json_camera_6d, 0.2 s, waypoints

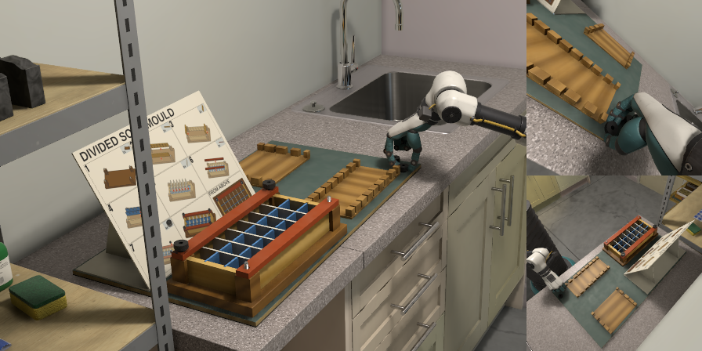R 337 -25 2027, 5 92 39, -86 -16 49, 21, tips 15 26 124, 24 61 126, 7 63 126, -10 41 66, -21 39 60. Base. Camera 815, -6 -92 -39
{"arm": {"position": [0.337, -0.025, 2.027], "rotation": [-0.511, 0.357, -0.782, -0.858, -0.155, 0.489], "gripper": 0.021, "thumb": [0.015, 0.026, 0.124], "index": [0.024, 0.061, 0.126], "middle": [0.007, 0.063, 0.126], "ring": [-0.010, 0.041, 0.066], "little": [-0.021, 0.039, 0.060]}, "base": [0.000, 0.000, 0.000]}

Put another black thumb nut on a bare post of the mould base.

{"arm": {"position": [0.337, -0.025, 2.027], "rotation": [-0.511, 0.357, -0.782, -0.858, -0.156, 0.489], "gripper": 0.006, "thumb": [0.015, 0.028, 0.124], "index": [0.023, 0.058, 0.125], "middle": [0.007, 0.062, 0.125], "ring": [-0.010, 0.041, 0.066], "little": [-0.021, 0.039, 0.060]}, "base": [0.000, 0.000, 0.000]}
